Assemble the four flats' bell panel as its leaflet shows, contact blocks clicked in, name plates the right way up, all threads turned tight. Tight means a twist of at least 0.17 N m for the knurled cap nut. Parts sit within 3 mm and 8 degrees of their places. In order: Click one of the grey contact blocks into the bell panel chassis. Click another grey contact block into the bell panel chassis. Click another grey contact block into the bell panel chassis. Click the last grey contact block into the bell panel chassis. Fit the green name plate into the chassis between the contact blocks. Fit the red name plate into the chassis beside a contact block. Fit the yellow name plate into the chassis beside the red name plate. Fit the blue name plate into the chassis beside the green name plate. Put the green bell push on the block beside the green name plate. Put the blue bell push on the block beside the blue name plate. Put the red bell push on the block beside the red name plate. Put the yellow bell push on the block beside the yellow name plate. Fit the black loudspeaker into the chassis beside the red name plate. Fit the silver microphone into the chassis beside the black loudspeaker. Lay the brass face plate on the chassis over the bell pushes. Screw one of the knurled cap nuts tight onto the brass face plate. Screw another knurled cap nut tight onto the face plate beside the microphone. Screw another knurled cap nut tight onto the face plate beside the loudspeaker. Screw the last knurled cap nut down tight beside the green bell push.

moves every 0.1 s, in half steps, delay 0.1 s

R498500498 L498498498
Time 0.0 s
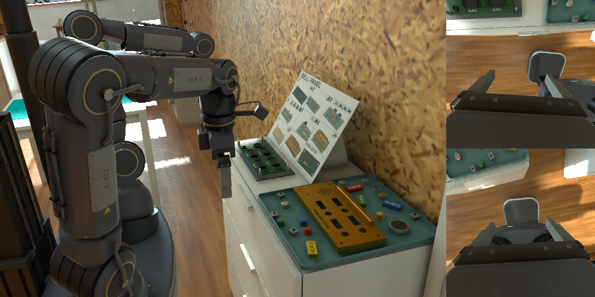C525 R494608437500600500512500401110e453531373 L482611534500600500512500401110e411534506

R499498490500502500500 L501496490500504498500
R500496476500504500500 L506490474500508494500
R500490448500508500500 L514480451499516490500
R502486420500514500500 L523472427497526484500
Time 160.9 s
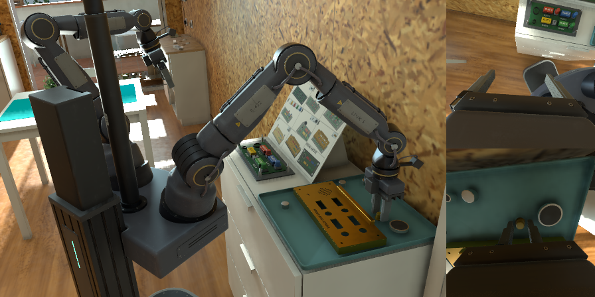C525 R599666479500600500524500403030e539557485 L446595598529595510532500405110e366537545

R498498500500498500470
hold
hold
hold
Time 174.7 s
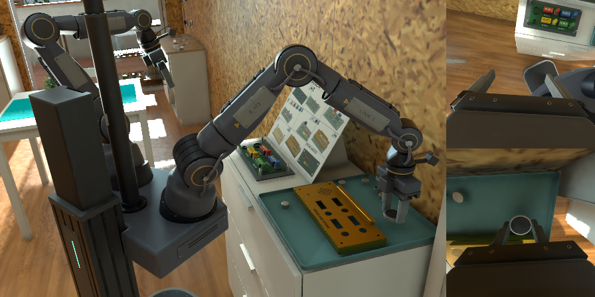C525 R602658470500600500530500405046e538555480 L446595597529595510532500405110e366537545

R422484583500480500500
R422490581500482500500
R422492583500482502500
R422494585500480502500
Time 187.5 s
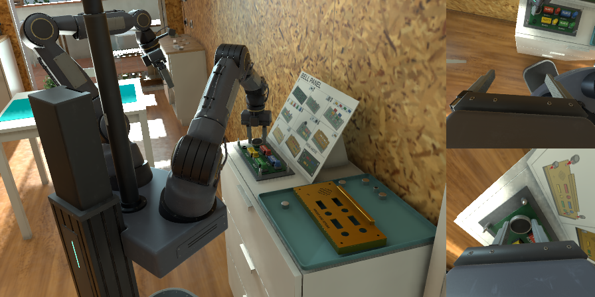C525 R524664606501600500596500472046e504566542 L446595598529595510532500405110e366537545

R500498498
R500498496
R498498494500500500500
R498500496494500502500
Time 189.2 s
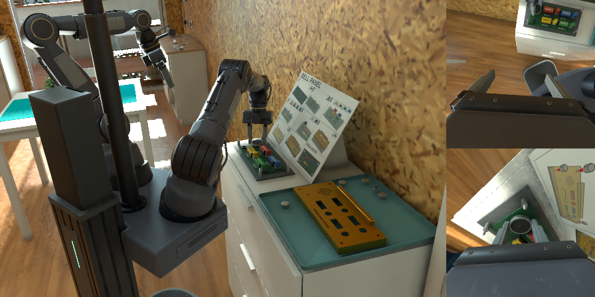C525 R524665606494598480596500472046e505579549 L446595598529595510532500405110e366537545

hold
hold
hold
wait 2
R500482498
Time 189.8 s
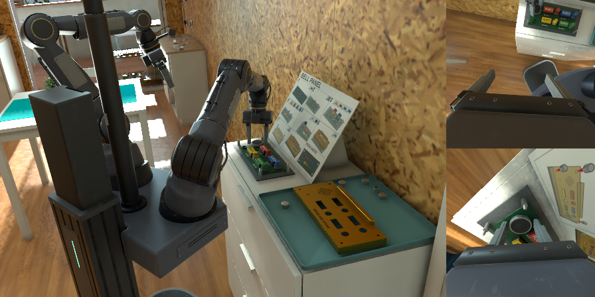C525 R524665606495598480596499472055e505579549 L446595598529595509532500405110e366537545

R503466490502504500500
R509454463504510498500
R517456429504518496469
R525464406504522496500
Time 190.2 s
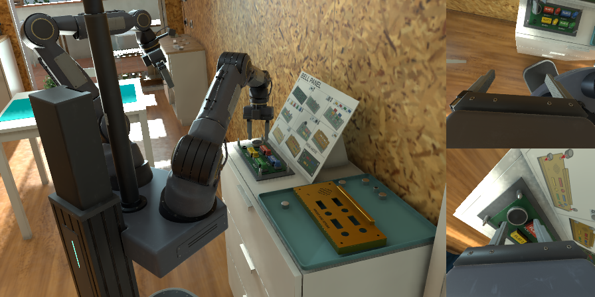C525 R525658602494598481595499468055e505573546 L446595598529595509532500405110e366537545

R528474394504522496500
R528486392504522496500
R528492392502522496500
R528496390502522496500
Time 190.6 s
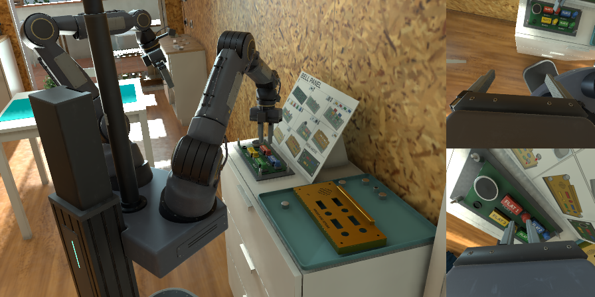C525 R531654581495599486588498453024e507555531 L446595598529595509532500405110e366537545

R530496390504522494500
R530498390504522494500
R532498390504524496500
R536498392502522496500
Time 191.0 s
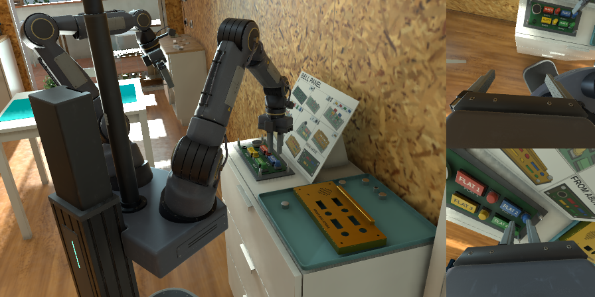C525 R537654559496599489580497440024e508545516 L446595598529595509532500405110e366537545

R542498393504522494500e502474438
R546500395504522494500
R549498399504522496500
R557498404502522496500
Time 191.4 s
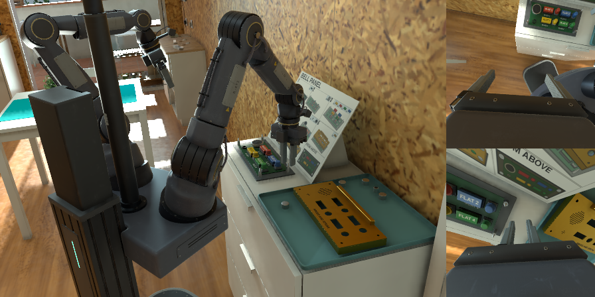C525 R546654538498600493569497427024e510540502 L446595598529595509532500405110e366537545

R567498407502524494500
R574500419504522494500
R584498426504522494500
R594498443504522494500
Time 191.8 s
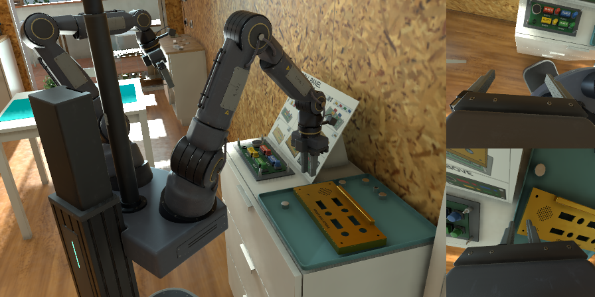C525 R560654520500600497556497417024e513539492 L446595598529595509532500405110e366537545

R603498461504524494500
R610500480504522496500
R611500494504522496500
R612500500504522494500
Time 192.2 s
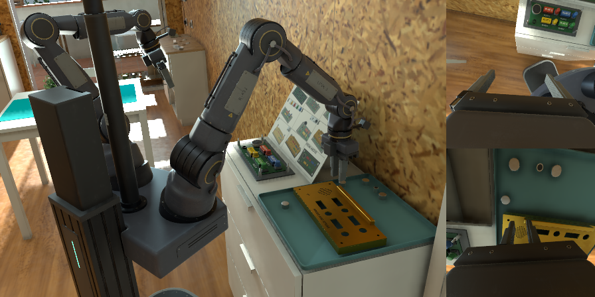C525 R582654513502600499542498409024e522544492 L446595598529595510532500405110e366537545

R606502504504522494500
R594504503504518494500
R576508501502516494500
R548508499502510496500
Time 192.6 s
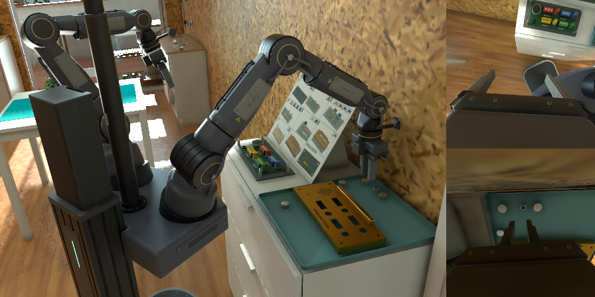C525 R603655513505600501528500404024e534554497 L446595598529595510532500405110e366537545

R526510500502506498500
hold
R502502500
hold
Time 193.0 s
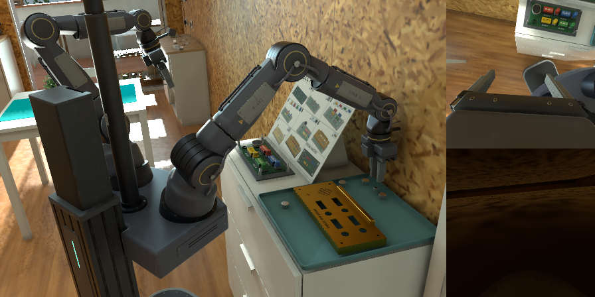C525 R608657513507600502524500403024e538559498 L446595598529595510532500405110e366537545

hold
hold
R496498500
hold
hold
R498498500
hold
hold
R498498500
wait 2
R498510498
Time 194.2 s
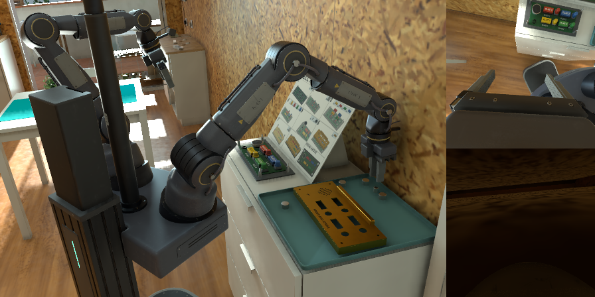C525 R608657513507600502524500403024e538559498 L446595598529595510532500405110e366537545

R498522498
R498536498
R498540498
R498534498
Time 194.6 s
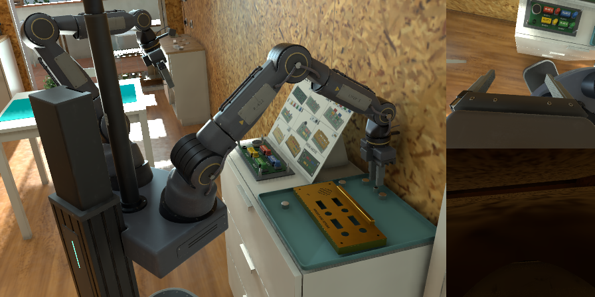C525 R608661513507600502525500403024e539560499 L446595598529595510532500405110e366537545

R498522498
hold
hold
R498498500
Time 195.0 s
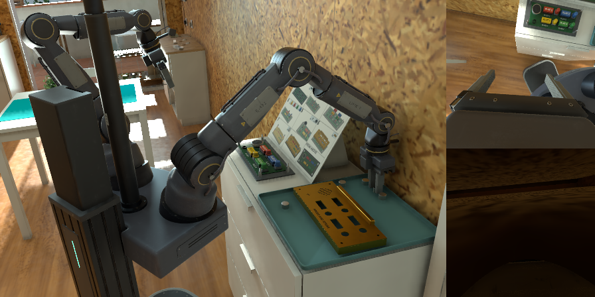C525 R608666513507600502524500403024e541563499 L446595598529595510532500405110e366537545

R498498500500500500476
hold
hold
hold
hold
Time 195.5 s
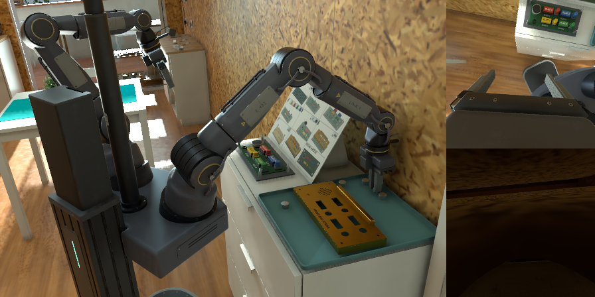C525 R608666513507600502524500403013e541563500 L446595598529595510532500405110e366537545

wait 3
R498484500
R492466499
R466448500
R434442499
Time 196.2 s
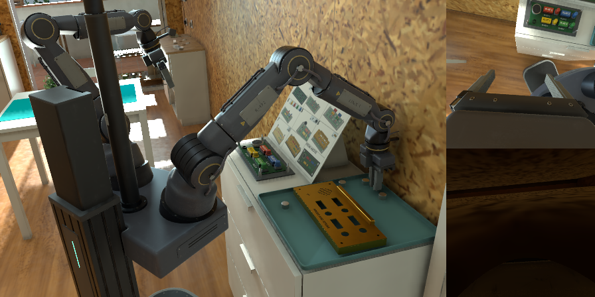C525 R608663513507600502525500403013e540561499 L446595598529595510532500405110e366537545

R408452501
R392470502
R387488504e431446487
R387494508
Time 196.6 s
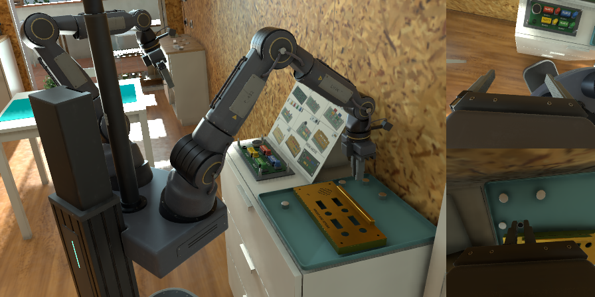C525 R591654513507600502524500403013e527548495 L446595598529595510532500405110e366537545

R390498522
R393500536
R402500553
R409498566
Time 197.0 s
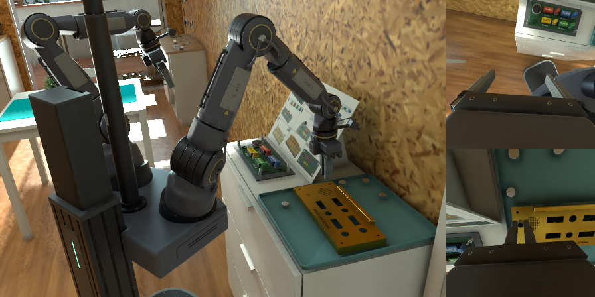C525 R568654518507600502524500403013e514540493 L446595598529595510532500405110e366537545

R414498576500500500500
R420500582
R430500585
R431498591
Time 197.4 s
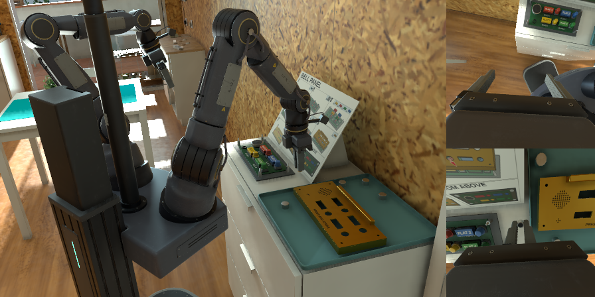C525 R551654533507600502524500403013e506537498 L446595598529595510532500405110e366537545

R437498596
R439498598
R445500598
R447500598
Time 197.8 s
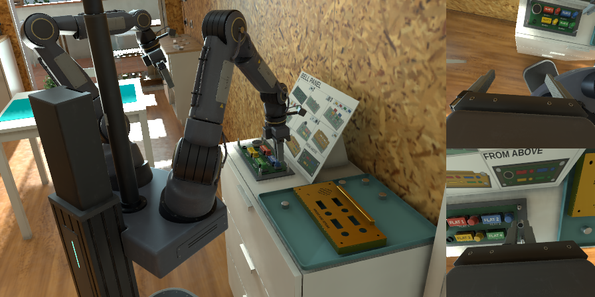C525 R538654552507600501524500403013e499539510 L446595598529595510532500405110e366537545

R447500598
R447498598
R447500598
R447502598
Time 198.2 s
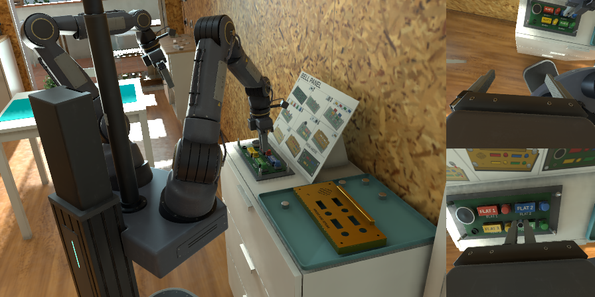C525 R527654573507600501524500403013e492544522 L446595598529595510532500405110e366537545

R447506598
R451510595
R456516583
R465520564
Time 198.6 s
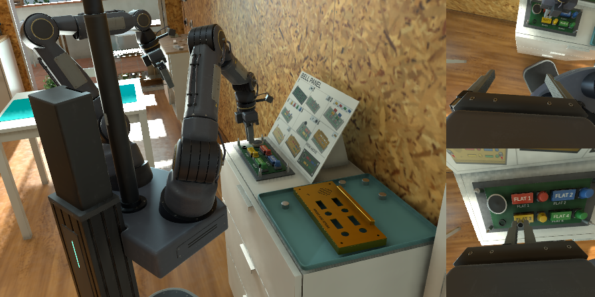C525 R516655593507600501524500403013e486552534 L446595598529595510532500405110e366537545

R479520537
R491518517
R500512504
hold
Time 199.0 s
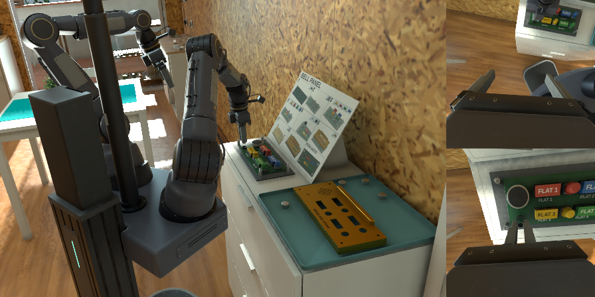C525 R511660603507600502524500403013e484559541 L446595598529595510532500405110e366537545

hold
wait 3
R502498496500502500500
hold
hold
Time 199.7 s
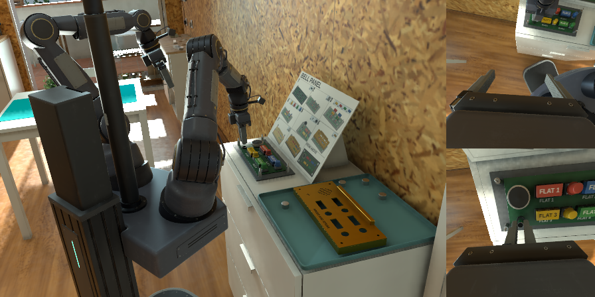C525 R511660603507600502524500403013e484559541 L446595598529595509532500405110e366537545

hold
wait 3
R500506496
R500514496
R500514496
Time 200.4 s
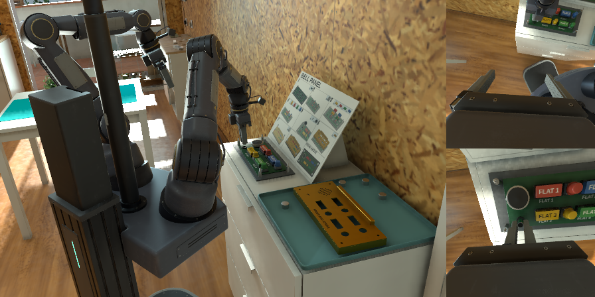C525 R511661603507600502524500403013e484559541 L446595598529595509532500405110e366537545

R498510498
R498506498e494506506
R500506498
R500508498
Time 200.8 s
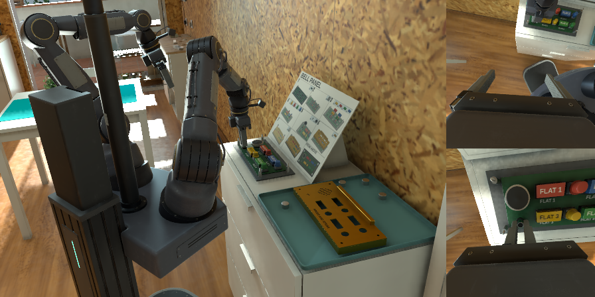C525 R511663603507600502523500403013e484560542 L446595598529595509532500405110e366537545

R500508498
R500506496
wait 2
R500500498500500500510
R500498498500500500508
hold
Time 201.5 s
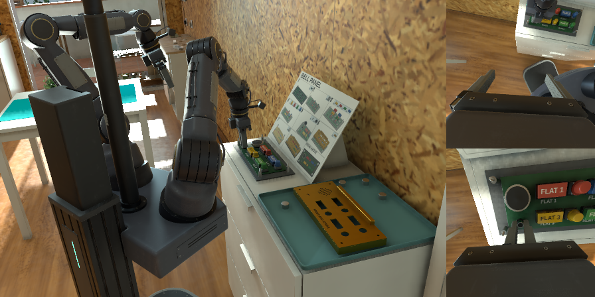C525 R511665603507600502524500403013e484561542 L446595598529595510532500405110e366537545

hold
hold
hold
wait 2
R500482496500498500500
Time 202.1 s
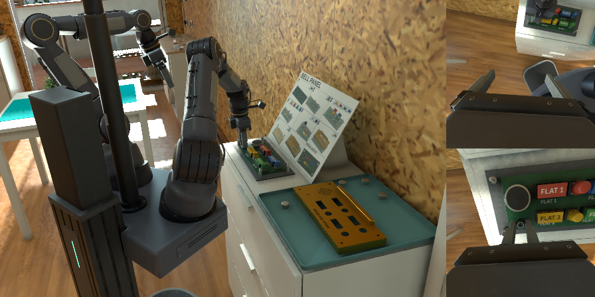C525 R511665603507600502524500403021e484561542 L446595598529595509532500405110e366537545

R505466490500494500500
R521452465500482500500
R539450437498472500505
R552458416498466502500
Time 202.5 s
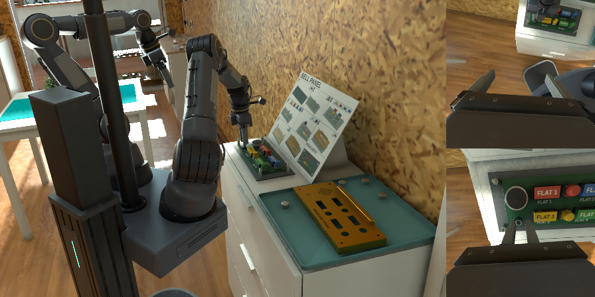C525 R513659601507600502529500404021e485557539 L446595598529595509532500405110e366537545

R557474408498464502500
R561484402498464502500
R561490400498464500500
R561494400498464500500
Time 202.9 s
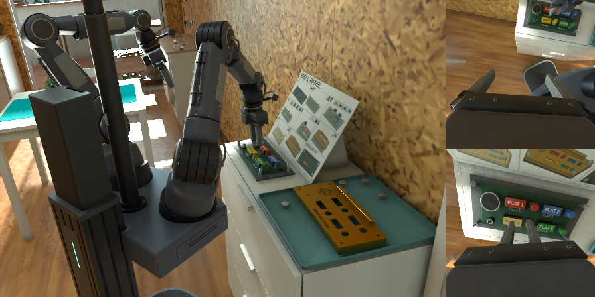C525 R526653580505600502554499416026e497545522 L446595598529595509532500405110e366537545

R559496400498464500500
R561498400498464502500
R561500400498464502500
R559500402498464500500
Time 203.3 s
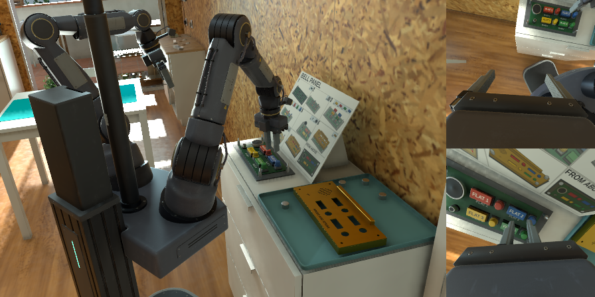C525 R537652562504600503572499431026e504541511 L446595598529595509532500405110e366537545

R559498400498462500500
R559498400498462500500
R561498400498464500500
R561500402496464500500
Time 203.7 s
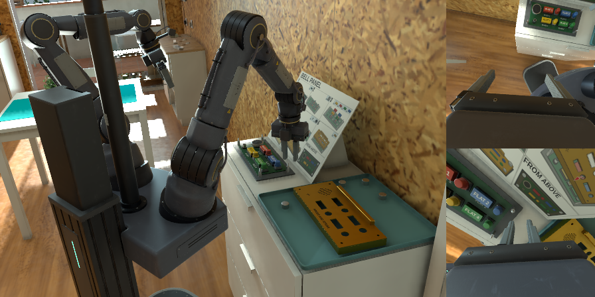C525 R549652542503600503588499452026e512539497 L446595598529595509532500405110e366537545

R561498402496464500500
R559498400498464502500
R559498398498462502500
R559500402498462500500
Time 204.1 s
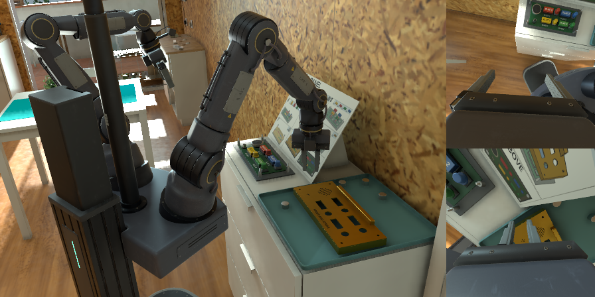C525 R562652522502600502597499476026e517540485 L446595598529595509532500405110e366537545

R561500402498464500500
R559500404498464500500
R557500406498464500500
R550500415498468500500
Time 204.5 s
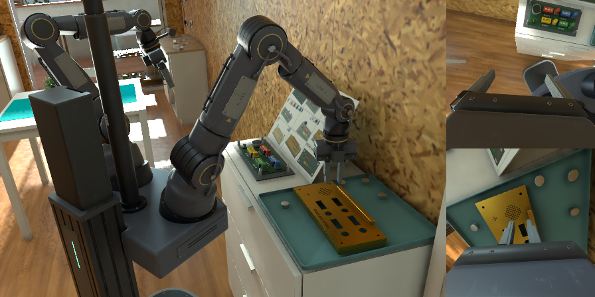C525 R574653503500600501600500502026e521542477 L446595598529595510532500405110e366537545

R541502431498474500500
R527504454498484500500e514508497
R514506475500490500500e510506503
R505504490
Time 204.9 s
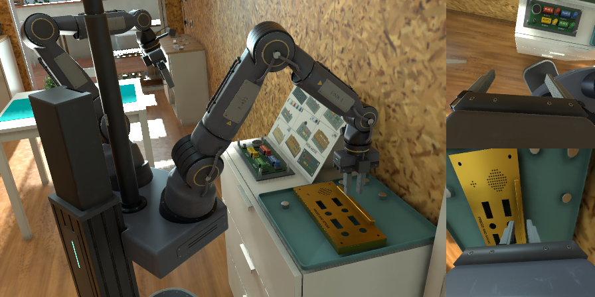C525 R583653488500600500598500520026e525544474 L446595597529595510532500405110e366537545

hold
R498498498
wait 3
R496498502
hold
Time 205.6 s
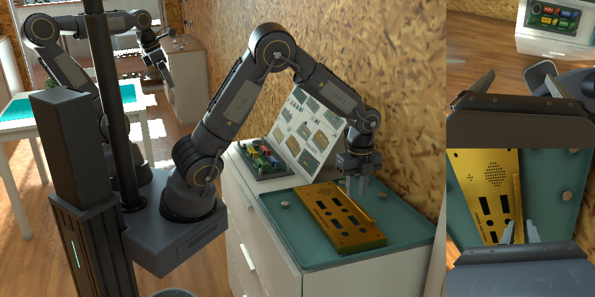C525 R584654487500600500598500522026e526545474 L446595598529595510532500405110e366537545

hold
hold
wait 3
R498510500
R498522498
